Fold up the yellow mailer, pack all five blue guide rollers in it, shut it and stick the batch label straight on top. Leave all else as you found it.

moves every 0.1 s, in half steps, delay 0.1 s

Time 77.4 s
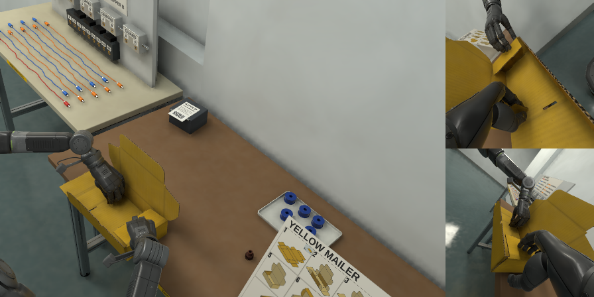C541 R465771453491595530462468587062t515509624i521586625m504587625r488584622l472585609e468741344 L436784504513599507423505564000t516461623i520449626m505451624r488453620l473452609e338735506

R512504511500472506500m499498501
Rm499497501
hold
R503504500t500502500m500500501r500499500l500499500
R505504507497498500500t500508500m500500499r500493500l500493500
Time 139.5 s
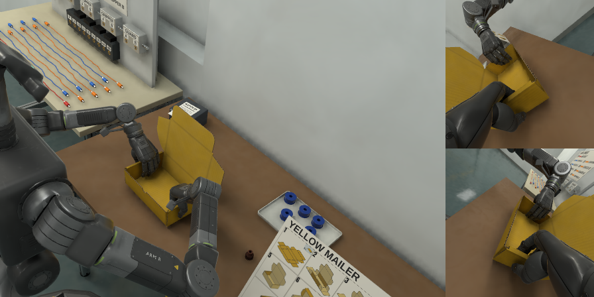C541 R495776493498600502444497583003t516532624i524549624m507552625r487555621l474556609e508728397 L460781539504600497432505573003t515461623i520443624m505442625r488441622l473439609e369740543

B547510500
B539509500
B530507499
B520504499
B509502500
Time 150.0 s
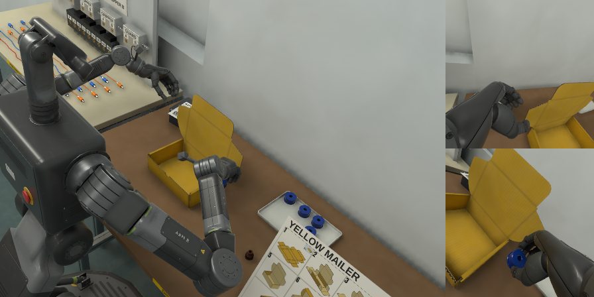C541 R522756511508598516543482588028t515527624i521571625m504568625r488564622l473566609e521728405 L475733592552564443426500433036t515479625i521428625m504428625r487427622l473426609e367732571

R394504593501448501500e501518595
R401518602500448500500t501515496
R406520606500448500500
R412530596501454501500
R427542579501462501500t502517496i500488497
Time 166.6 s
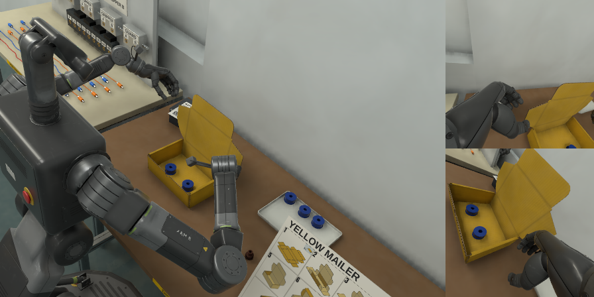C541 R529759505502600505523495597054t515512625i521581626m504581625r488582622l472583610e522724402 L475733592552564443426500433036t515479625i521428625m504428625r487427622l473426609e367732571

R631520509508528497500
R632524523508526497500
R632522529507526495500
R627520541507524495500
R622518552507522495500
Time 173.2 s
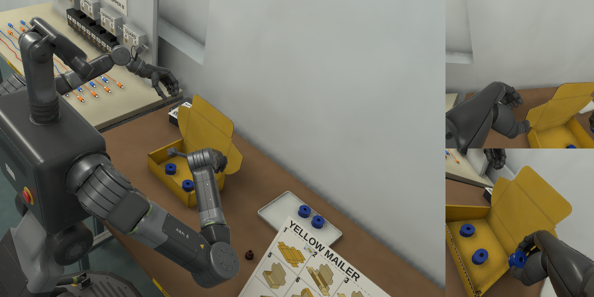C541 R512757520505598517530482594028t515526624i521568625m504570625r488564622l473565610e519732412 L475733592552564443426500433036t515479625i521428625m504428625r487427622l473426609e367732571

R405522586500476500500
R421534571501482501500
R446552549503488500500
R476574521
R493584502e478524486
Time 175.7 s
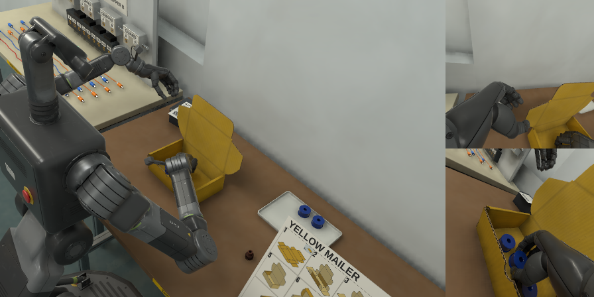C541 R491783538503599517514483598031t515525624i521570626m504572625r488564622l473566610e507746430 L475733592552564443426500433036t515479625i521428625m504428625r487427622l473426609e367732571

Rt500491500i500507500m500507500r500510500l500510500
Rt500489500i500510500m500509500r500511500l501513500
Rr500511500l500512499
Rm500503500r500508500l500508499
hold
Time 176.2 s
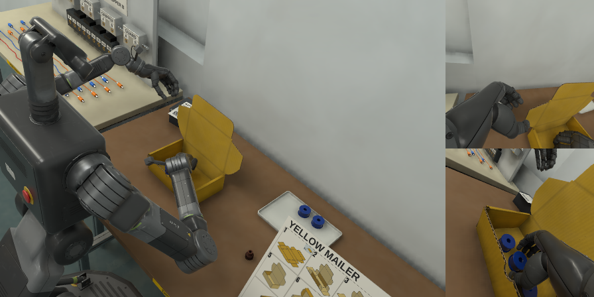C541 R491783539503599517514483598051t515514624i522580626m504581625r488577622l473580610e507746430 L475733592552564443426500433036t515479625i521428625m504428625r487427622l473426609e367732571

R500498497
hold
R500496497
R500492497
R500480497
R500464497
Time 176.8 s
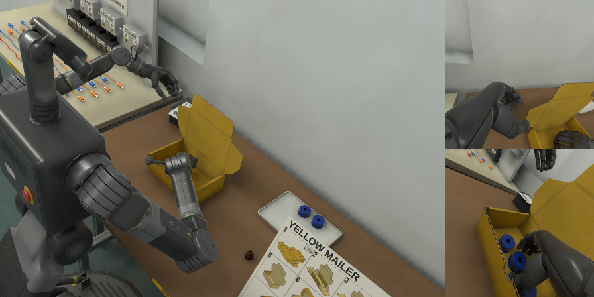C541 R491782538503599517514483598054t515513624i522581626m504582625r488582622l473584609e507746430 L475733592552564443426500433036t515479625i521428625m504428625r487427622l473426609e367732571

R501444499
R507426493500502500500
R519408479500506500500
R540410458500514500500
R570440431500526500500
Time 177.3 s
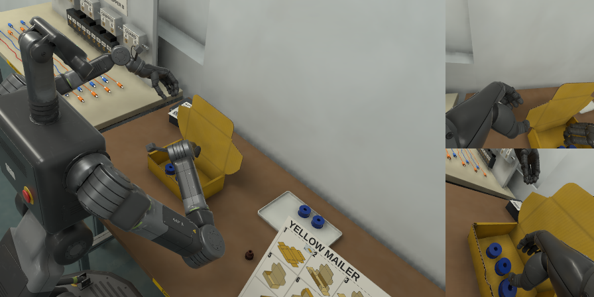C541 R494764536503598517517482597054t515513624i522581626m504582625r488582622l473584609e512742431 L475733592552564443426500433036t515479625i521428625m504428625r487427622l473426609e367732571

R592466408500534500500e526472413
R602476401500538500500
R603476402500538500500
R604480407500536500500
R610490424500536500500
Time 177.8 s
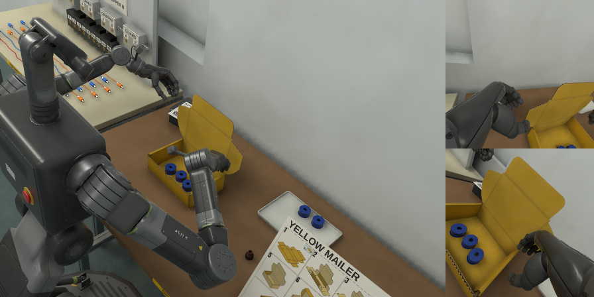C541 R520756513508598516546482587054t515513624i522581626m504582625r488582622l473584609e518734411 L475733592552564443426500433036t515479625i521428625m504428625r487427622l473426609e367732571

R622508459500534500500
R634524485500532500500
R639528498500530500500
R640530499499530499500e512496532
R639528498499530499500
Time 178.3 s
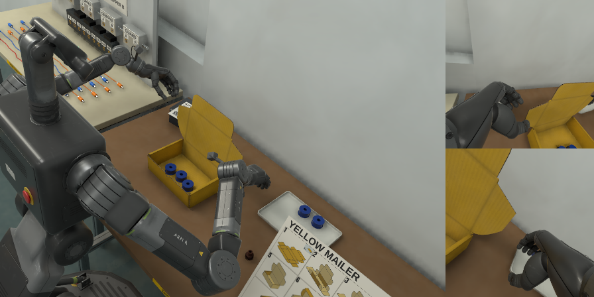C541 R553760506511599513569483570054t515513624i522581626m504582625r488582622l473584609e519730404 L475733592552564443426500433036t515479625i521428625m504428625r487427622l473426609e367732571

R639526498500526497500
R638524502501520499500
R638520505501514499500
R634516506500512497500
R618512506500510497500
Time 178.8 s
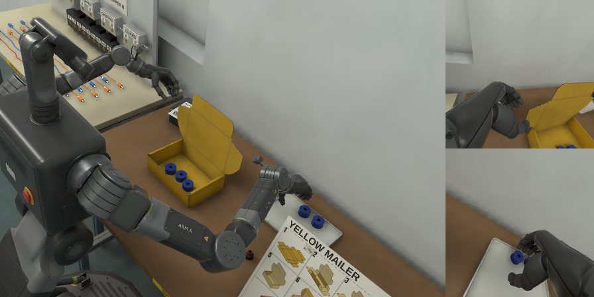C541 R590767507513599510581484556054t515513624i522581626m504582625r488582622l473584609e523728418 L476733592552564443426500433036t515479625i521428625m504428625r487427622l473426609e367732571

R571506504500506497500
R524500503
hold
hold
hold
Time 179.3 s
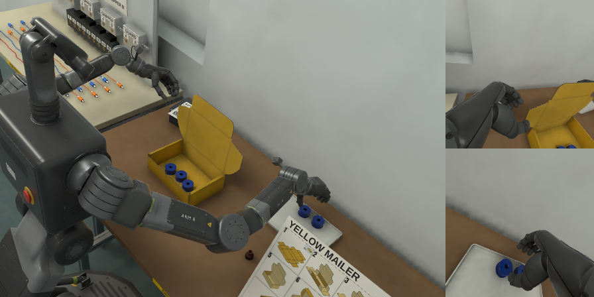C541 R603768508514599509583483553054t515513624i522581626m504582625r488582622l473584609e525724430 L475733592552564443426500433036t515479625i521428625m504428625r487427622l473426609e366732571

hold
R497498503
hold
hold
hold
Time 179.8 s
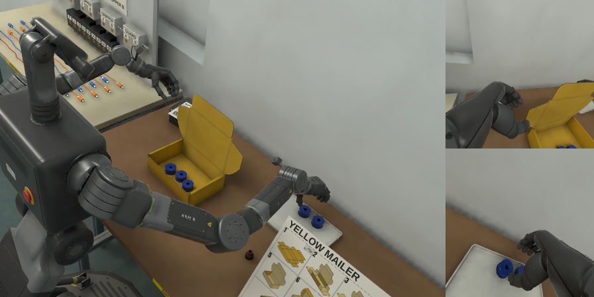C541 R603768508515598509583483553054t515513624i522581626m504582625r488582622l473584609e525724430 L476733592552564443426500433036t515479625i521428625m504428625r487427622l473426609e367732571

R497524500
R497548500
R497558497
R500548497
R499534499
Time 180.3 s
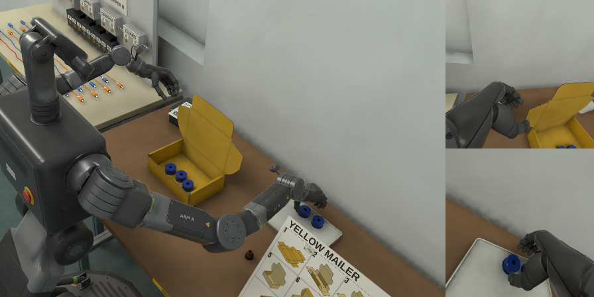C541 R602778508515599509583483553054t515513624i522581626m504582625r488582622l473584609e523727432 L476733592552564443426500433036t515479625i521428625m504428625r487427622l473426609e367732571

R497522500
R499510499
hold
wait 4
R498496496
hold
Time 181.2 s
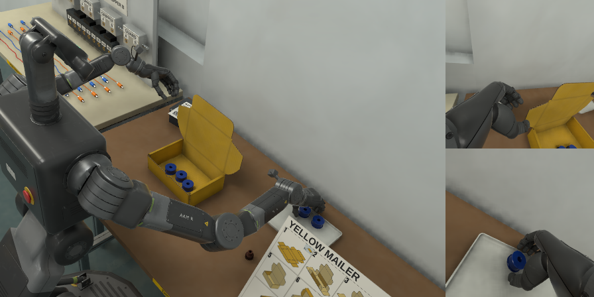C541 R602782508515598509583483553054t515513624i522581626m504582625r488582622l473584609e522728434 L476733592552564443426500433036t515479625i521428625m504428625r487427622l473426609e367732571

hold
hold
Rt500506500i499494500m500494500r500494500l500493500
Rt500512500i499489500m500489500r500489500l500488500
Rt500512500i500488500m500488500r500488500l500487500
Rt500504500i500498500m500499500r500495499l500495500
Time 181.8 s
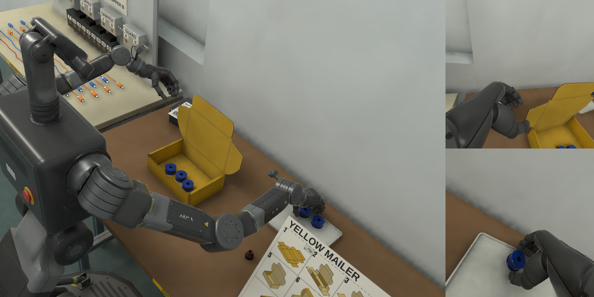C541 R602782508515598509583483553043t515518624i521576626m504576625r488576622l473577609e522728433 L476733592552564443426500433036t515479625i521428625m504428625r487427622l473426609e367732571

Rt501514497i500493498m500498499r500496500l500497500
Rt502526492i499487496m501495497
Rt503531489i499482495m501491497
Ri499483495
Rt503528489i500480494m500489497r500498500l500497500
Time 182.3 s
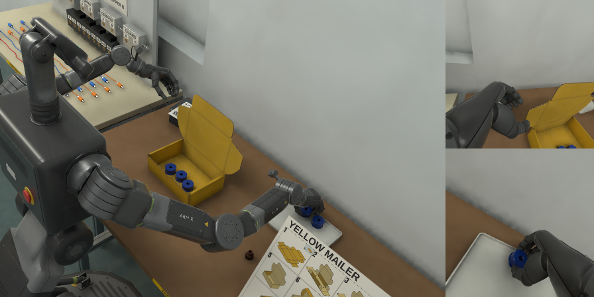C541 R602782508515598509583483553028t515528623i521571625m504572625r488568622l473570609e522728433 L476733592552564443426500433036t515479625i521428625m504428625r487427622l473426609e367732571

Rt503528489i500479494m500488497r500497500
R499496499
Rt503527490i499481495
R499496499t503525491i498483495m501490497
R499494499t502522493i498484496
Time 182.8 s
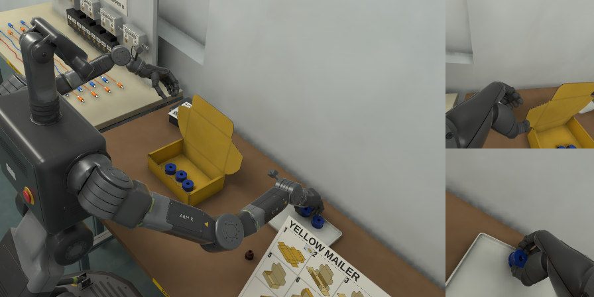C541 R602782508515598509583483553027t515528623i522570625m504571625r488565622l473568609e522728433 L476733592552564443426500433036t515479625i521428625m504428625r487427622l473426609e367732571

R499488499t502520494i499486497m500492498
R499478499t502518495
R489454498500496500500t502517495i500487497m500493498
R469422496500488500500t502516496i499489497e513482450
R432420493500474500500t501515496i499490497m501495498
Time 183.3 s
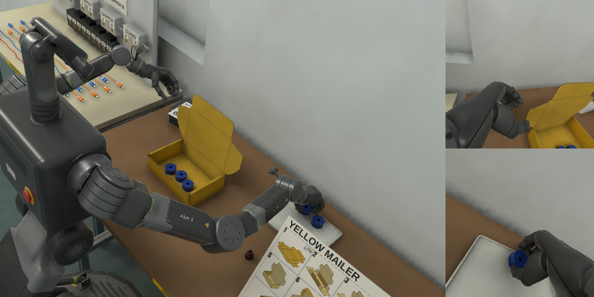C541 R602777508515598509583483554028t515527624i521570625m504570625r488565622l473567609e523727431 L476733592552564443426500433036t515479625i521428625m504428625r487427622l473426609e367732571

R389444490500456500500
R359472487501442501500
R351480488500438503500t502518494i500489497m500494498
R351480490499438501500t502520494i500488497m500493498
R350480495499440501500t502522493i500486497m500492498r500499500l500499500
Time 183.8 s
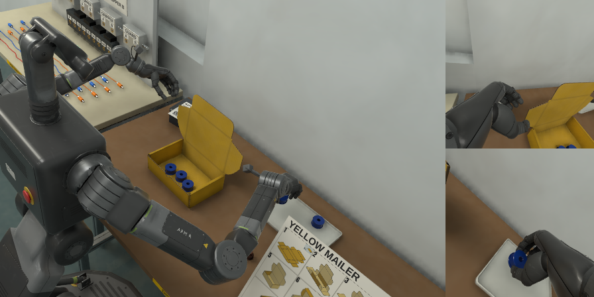C541 R574764505511598515556482581028t515527624i521570625m504570625r488565622l473567609e523725407 L475733592552564443426500433036t515479625i521428625m504428625r487427622l473426609e367732571

R351478499500442503500t502522493i499485496m500491498
R349474502500442503500
R355474510500442503500t502521494i499486497
R364478524500442503500
R387486549500440503500t502519495i499488497m501493498
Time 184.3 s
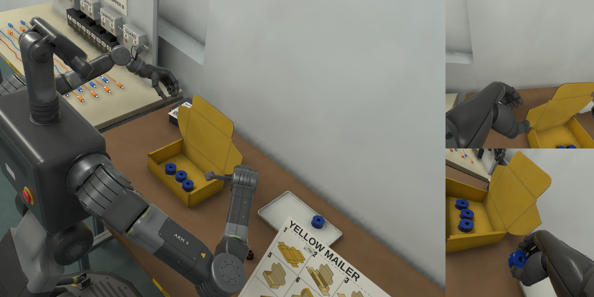C541 R535759504502598517508483598028t515527624i521569625m504570625r488564622l473567609e521722396 L475733592552564443426500433036t515479625i521428625m504428625r487427622l473426609e367732571

R414498582501436501500t501517495i499489497
R433508606501434501500t501515496i499491498m501494498
R439510614500434500500t501514497i500491498
R444516602500440500500t501513497
R453528584500450500500m500495498
